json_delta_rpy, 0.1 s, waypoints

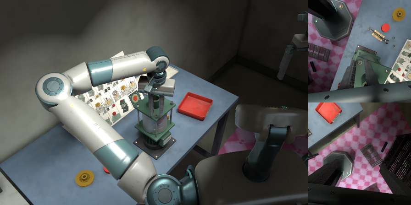R 455 -345 419, 1 0 -100, 0 -100 0, 128. L 461 198 279, 0 0 -100, 32 95 0, 24. Base. Camera -313 318 1088, 71 -10 -69, -14 -99 0

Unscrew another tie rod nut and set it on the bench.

{"right": {"position": {"x": -0.2, "y": -0.1, "z": 0.6}, "rotation": {"roll": 0.0, "pitch": 0.4, "yaw": 0.0}}, "left": {"position": {"x": 1.0, "y": 0.1, "z": -12.3}, "rotation": {"roll": 0.0, "pitch": -0.1, "yaw": 0.0}}}
